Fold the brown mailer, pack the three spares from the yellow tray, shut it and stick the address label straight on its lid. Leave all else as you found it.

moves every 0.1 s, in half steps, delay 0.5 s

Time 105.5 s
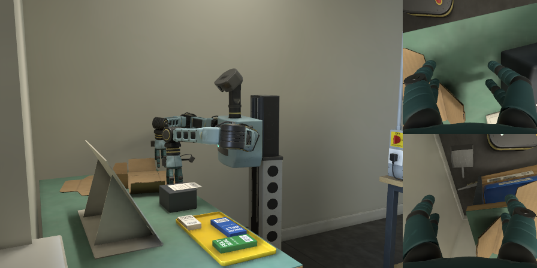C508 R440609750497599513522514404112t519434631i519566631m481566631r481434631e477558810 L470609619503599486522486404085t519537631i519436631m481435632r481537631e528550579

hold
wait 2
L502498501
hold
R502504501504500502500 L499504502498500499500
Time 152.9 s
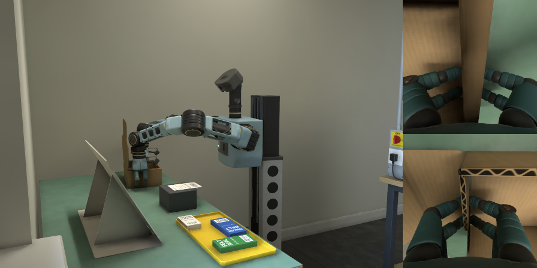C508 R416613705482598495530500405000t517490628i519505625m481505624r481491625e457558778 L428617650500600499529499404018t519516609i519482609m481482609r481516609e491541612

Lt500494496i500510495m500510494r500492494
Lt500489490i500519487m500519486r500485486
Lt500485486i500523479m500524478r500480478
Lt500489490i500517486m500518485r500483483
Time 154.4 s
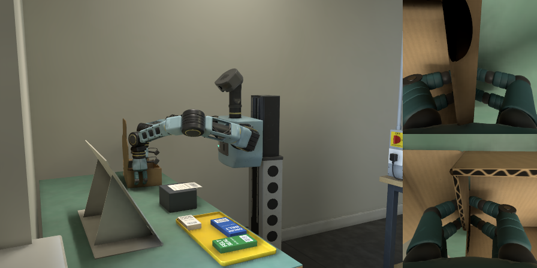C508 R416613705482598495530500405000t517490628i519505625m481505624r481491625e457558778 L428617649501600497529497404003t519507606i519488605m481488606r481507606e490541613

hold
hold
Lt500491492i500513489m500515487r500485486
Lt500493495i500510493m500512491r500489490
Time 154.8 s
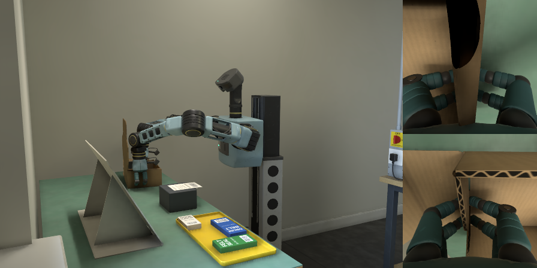C508 R416613705482598495530500405000t517490628i519505625m481505624r481491625e457559778 L428618649500600498529498404002t519507606i519488604m481488606r481506606e490541613

L502536501t500496497i500506497m500508495r500492494
L502538501t500499499i500502499m500504498r500496497
Lt500500501i500499501m500502500r500499499
Lt500501501i500498502m500500501r500499500
Li500498502m500500501r500500501
Lt500501501i500497502m500499501r500501501
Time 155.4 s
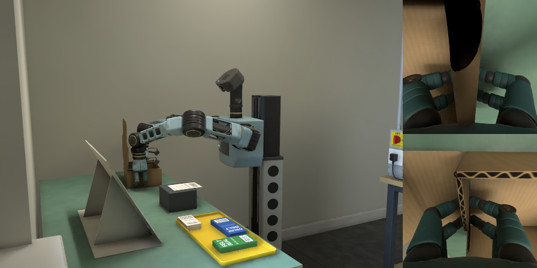C508 R416613705482598495530500405000t517490628i519505625m481505624r481491625e457559778 L428618649500600498529498404003t519507606i519488604m481488605r481507606e490542613

Lt500501501
Li500498501m500499501r500502501
Lt500501501i500498501m500499501
L501534503t500500501i500499501m500500501r500500501
L501524503r500500501
L501510503m500500501
L501502503491500496500
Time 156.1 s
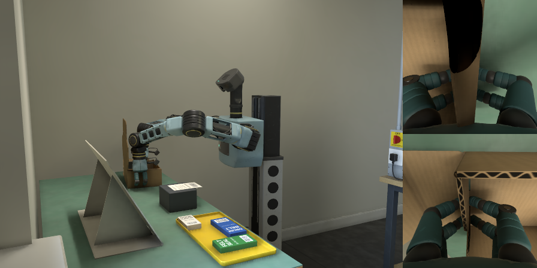C508 R416613705482598495530500405000t517490628i519505625m481505624r481491625e457559778 L428618649500600498529498404010t519509608i519483607m481485607r481509607e490542613

L501494503491500496500
L500494504491500496500
L500496506491500496500m500501500
hold
L501502503
L501510503
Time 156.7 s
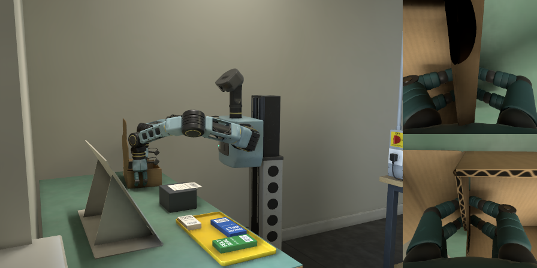C508 R416613705482598495530500405000t517490628i519505625m481505624r481491625e457559778 L428617649501600497529496404010t519509608i519483608m481484608r481509608e490541614

L501518503
L501524503
L501530503
L502534501
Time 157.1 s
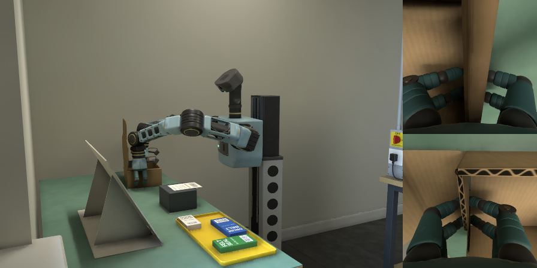C508 R416613705482598495530500405000t517490628i519505625m481505624r481491625e457558778 L428617649503600493529492405011t519510609i519482608m481484609r481510609e489541615

L502536501
hold
hold
hold
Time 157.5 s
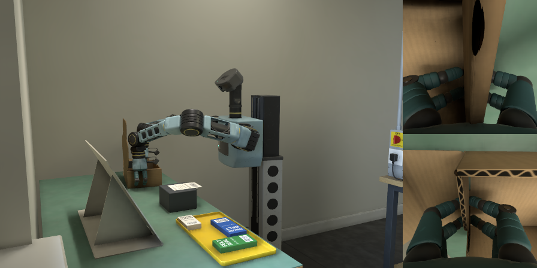C508 R416613705482598495530500405000t517490628i519505625m481505624r481491625e457558778 L428617649503600493529492405011t519510608i519482608m481484608r481510608e489541616

Lt500495497i500506497m500506496r500493496
Lt500490493i500514491m500514490r500486489
Lt500485488i500520483m500520482r500480481
Lt500486487i500518484m500520481r500480479
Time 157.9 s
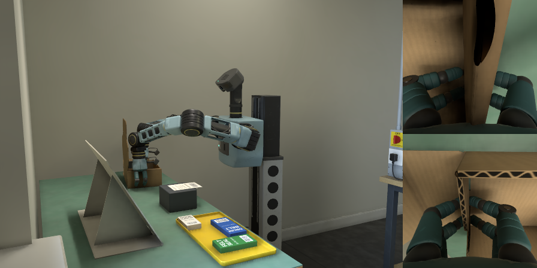C508 R416613705482598495530500405000t517490628i519505625m481505624r481491625e457559778 L428617650502600493529492405012t519510609i519482608m481485608r481510608e489541616

Lt500485487i500516486m500518483r500480480
Li500515487
hold
hold
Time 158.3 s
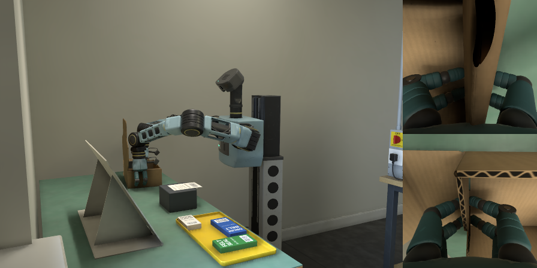C508 R416613705482598495530500405000t517490628i519505625m481505624r481491625e457559778 L428617649502600492529492405003t519508608i519489605m481489607r481508608e489541616

L500536500t500488490i500512490m500515487r500483484
Lt500490493i500509494m500511491r500486488
L500538500t500493495i500505497m500507495r500490492
Lt500495497i500502499m500504497r500493495
Lt500496498i500501500m500503498r500494496
Lt500496498i500499501m500502499r500495497
Lt500497498i500499501m500501499r500496497
Lt500497499i500498501r500496498
Lm500501500r500497498
Lt500497499i500498501m500500501
Lr500497499
L496504498i500499501
hold
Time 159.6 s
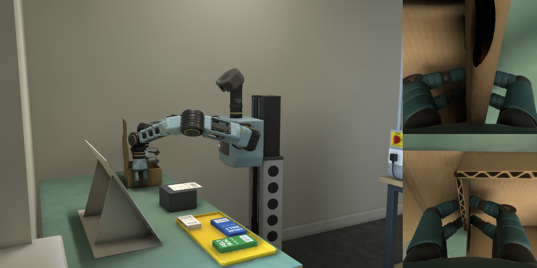C508 R416613705482598495530500405000t517490628i519505625m481505624r481491625e457559778 L428617650502600492529492405007t519509609i519486607m481488607r481509608e489541616

L496504498500500500500
hold
L500500500
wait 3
L500500500500500500500
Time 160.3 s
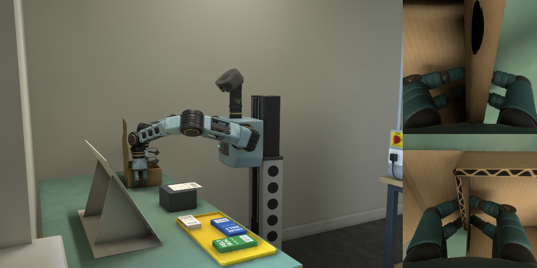C508 R416613705482598495530500405000t517490628i519505625m481505624r481491625e457559778 L428617649502600492529492405007t519509609i519486607m481487608r481509609e489541616

hold
hold
hold
hold
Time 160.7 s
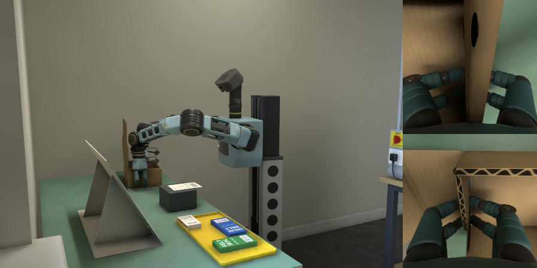C508 R416613705482598495530500405000t517490628i519505625m481505624r481491625e457558778 L428617649502600491529491405007t519509609i519486607m481487609r481509609e489541616

Lt500499499m500501499r500499499
Lt500499500m500501500r500499500
Lt500502500i500498500m500498500r500502500
Lt500504500i500496500m500496500r500504500
Lt500505499i500494500m500495500r500505499
Li500497500m500496500
Li500502500m500497500
Lt500501500i500504500
L502512501
L502530501m500501499
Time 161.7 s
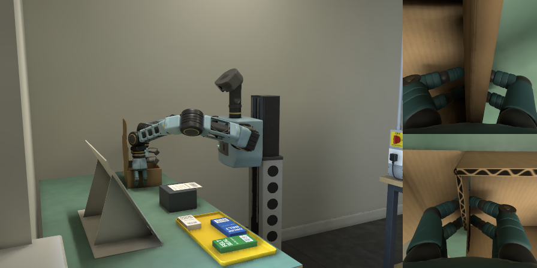C508 R416613705482598495530500405000t517490628i519505625m481505624r481491625e457558778 L428617649502600492529491405012t519512610i519483607m481484609r481512610e489540616

L502540501i500503499m500503499
L502540501501500498500m500503500
Li500501500m500503500
Lt500502500i500499500r500502500
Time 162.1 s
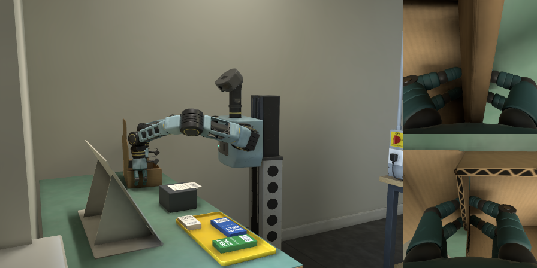C508 R416613705482598495530500405000t517490628i519505625m481505624r481491625e457558778 L428617649502600492529491405015t519514609i519483608m481481609r481514609e489541616

Lt500502500i500499501r500502500
Lm500500501
Li500499501
Lm500499502
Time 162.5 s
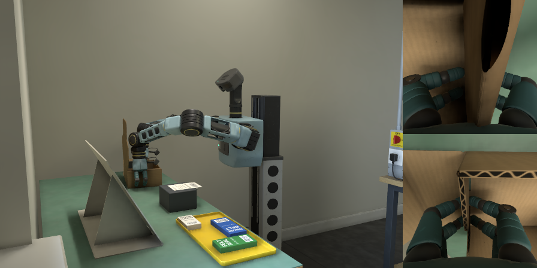C508 R416613706482598494530500405000t517490628i519505625m481505624r481491625e457558778 L428619651503600491529491405013t519515609i519486607m481483608r481515609e488542617

L504518491i500503503m500503503
L502506494i500503502m500503502
L502496496507500499500m500503502
L502486494510500502500i500504502m500504502
L503480493512500503500i500499501m500504501
L503480493514500504500m500505500
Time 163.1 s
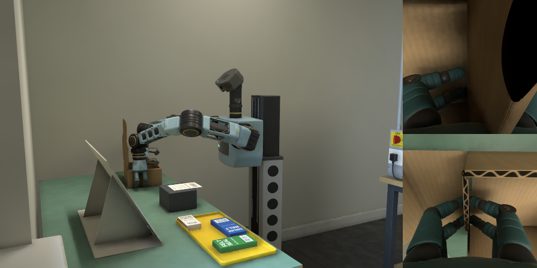C508 R416613706482598494530500405000t517490628i519505625m481505624r481491625e457559778 L428619651502599490528490405015t519518609i519486607m481485607r481518609e488542617

Lt500498499i500502498m500501498r500498499
Lt500497498i500505497m500503496r500495497
L501498498t500495497i500507496m500505495r500493496
Li500506496
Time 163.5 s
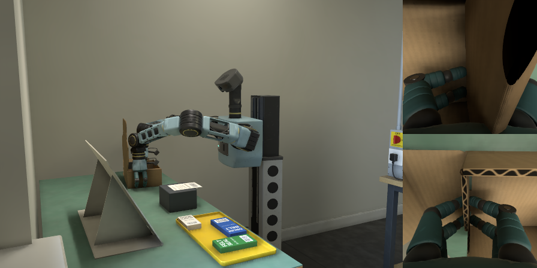C508 R416613705482598495530500405000t517490628i519505625m481505624r481491625e457558778 L428618651502600492528492404013t519518610i519489610m481489610r481518609e489541616

Lt500497499i500506497m500506497r500495498
hold
hold
hold
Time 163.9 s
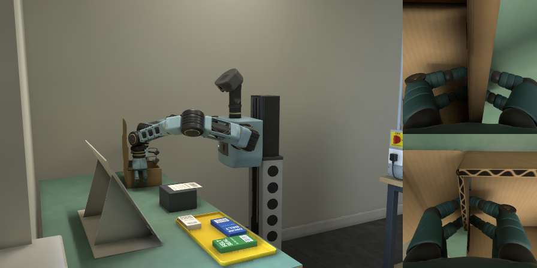C508 R416613705482598495530500405000t517490628i519505625m481505624r481491625e457558778 L428616650501600497528496404008t519515608i519491608m481491608r481514607e490541614

L501500498504500502500t500498499
L500502500507500503500
L500506500507500503500
L500510500
L500518500
L501526498
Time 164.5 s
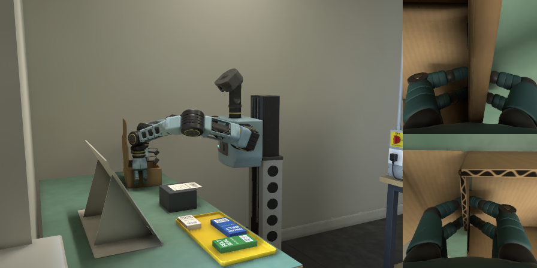C508 R416613705482598495530500405000t517490628i519505625m481505624r481491625e457558778 L428616650501600497529497404005t519513607i519492608m481492608r481513607e490541613

L501532498501500498500
L501536498
L501538498501500498500
hold
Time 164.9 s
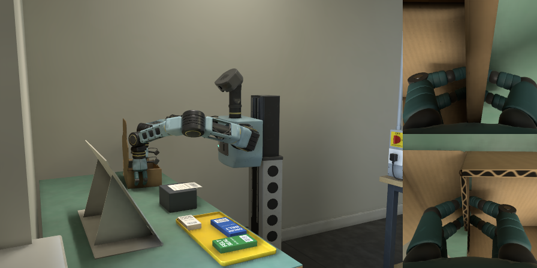C508 R416613705482598495530500405000t517490628i519505625m481505624r481491625e457558778 L428617650500600500529500404005t519513607i519492608m481492608r481513607e491542612

L501538498
hold
hold
Lt500499500i500503499m500502499r500498500
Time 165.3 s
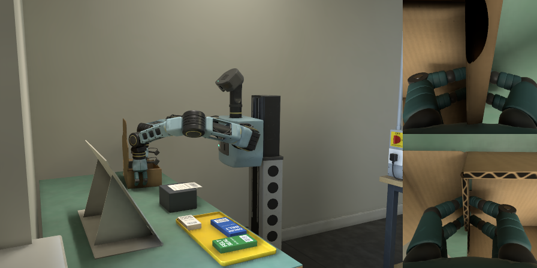C508 R416613705482598494530500405000t517490628i519505625m481505624r481491625e457559778 L428617650499600501529501404004t519513607i519493607m481493607r481513606e491542612

Lt500500501i500502500r500499501
L501540498i500501500m500501500
Lt500500501m500500501r500500501
Lt500500501i500500501
Lr500500501
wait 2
L503524499t500496498i500505496m500505496r500494497
L503510499t500491493i500513489m500512489r500486490
L503502499t500486488i500519481m500518481r500480482
L503494499i500519481m500518481r500480482
L503492499496500498500
hold
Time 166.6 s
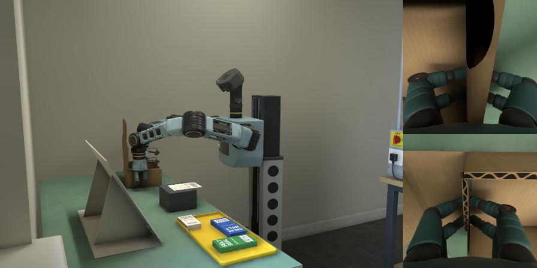C508 R416613705482598494530500405000t517490628i519505625m481505624r481491625e457559778 L428617651499600501529501404006t519515608i519492608m481492608r481515608e491542612

hold
hold
hold
L500500500503500499500t500490492i500515485m500515486r500484486
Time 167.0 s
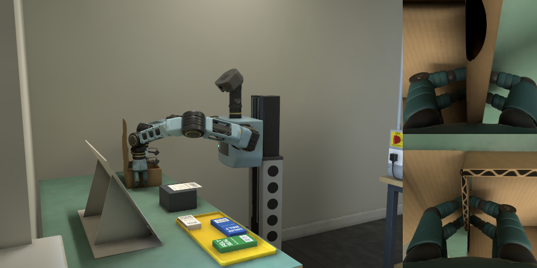C508 R416613705482598495530500405000t517490628i519505625m481505624r481491625e457559778 L428617650500600501529501404003t519513607i519494607m481494607r481512607e491542612

L500500500506500500500t500492495i500512489m500512490r500487490
L500500500510500502500t500495497i500508493m500508494r500491494
L502498501512500503500t500497498i500505496m500505496r500495496
L502498501t500498499i500503497m500503497r500496497
Lt500499499i500502497m500502497r500497498
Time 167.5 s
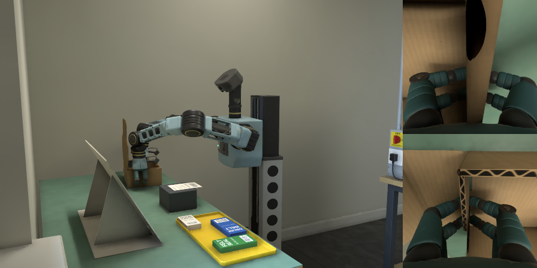C508 R416613705482598495530500405000t517490628i519505625m481505624r481491625e457558778 L428616650500600499529499404003t519513607i519494607m481494607r481512607e491541612

Li500502498m500502498r500498499
Lt500500499i500502498m500501498r500499499
Lm500501499
Lt500501500i500501499r500500499
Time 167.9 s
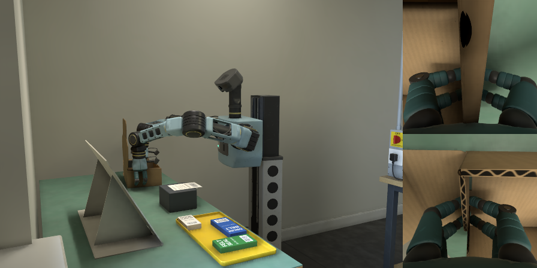C508 R416613705482598495530500405000t517490628i519505625m481505624r481491625e457558778 L427616651499600505529505404005t519514608i519493608m481493608r481513608e492542610

hold
Lm500501499
L502498501r500499500
Li500501499
hold
L502500501
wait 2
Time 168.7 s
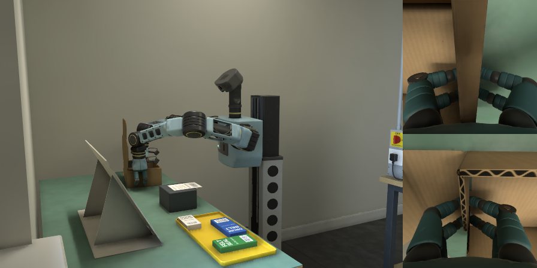C508 R416613705482598495530500405000t517490628i519505625m481505624r481491625e457558778 L428616651499600506529506405007t519515608i519492608m481491608r481515608e492542610

L502502501498500499500r500499500
L502504501496500500500
L502508501
L502512501496502498500m500500499
L502518501494500498500r500500499
L502524501494500498500
L502530501494500498500
L502534501494500498500m500500501
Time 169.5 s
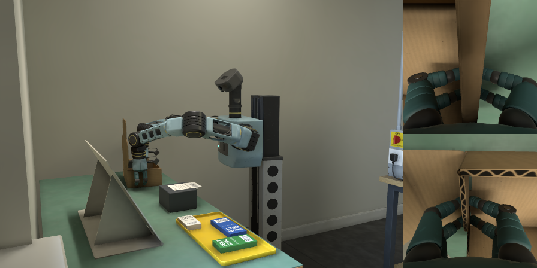C508 R416613705482598495530500405000t517490628i519505625m481505624r481491625e457558778 L428617651499600504529504404007t519515608i519492608m481491608r481515609e492542610

L502536501
L502538501
hold
hold
